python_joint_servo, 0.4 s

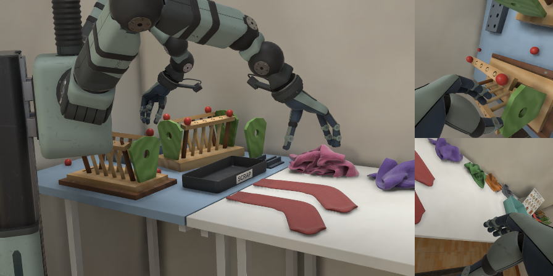R joints 164 50 12 111 39 -7 -42, 502 -358 252, -1 0 -100, 100 0 -1, 81, tips 13 -10 103, 18 89 104, 3 90 105, -11 90 102. L joints 154 13 13 128 55 -57 83, 279 288 210, -32 -27 -91, 50 -86 8, 32, tips 13 -15 105, 20 -60 106, 5 -60 105, -8 -35 51. Torso joints 725. Base. Camera 8 -1468 531, 24 95 -21, 97 -25 -4
right.servo_j([2.859, 0.864, 0.213, 1.938, 0.672, -0.121, -0.730])
right.gripper.move(0.081)
right.move_thumb(0.013, -0.010, 0.103)
right.move_index(0.018, 0.089, 0.104)
right.move_middle(0.003, 0.090, 0.105)
right.move_ring(-0.011, 0.090, 0.102)
left.servo_j([2.685, 0.224, 0.230, 2.235, 0.967, -0.988, 1.449])
left.gripper.move(0.032)
left.move_thumb(0.013, -0.015, 0.105)
left.move_index(0.020, -0.060, 0.106)
left.move_middle(0.005, -0.060, 0.105)
left.move_ring(-0.008, -0.035, 0.051)
torso.move(0.725)
base.move(0.000, 0.000, 0.000)

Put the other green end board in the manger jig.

left.servo_j([2.767, 0.220, 0.222, 2.252, 0.931, -0.658, 1.144])
left.gripper.move(0.039)
left.move_thumb(0.013, -0.013, 0.105)
left.move_index(0.020, -0.065, 0.106)
left.move_middle(0.005, -0.065, 0.105)
left.move_ring(-0.008, -0.034, 0.055)
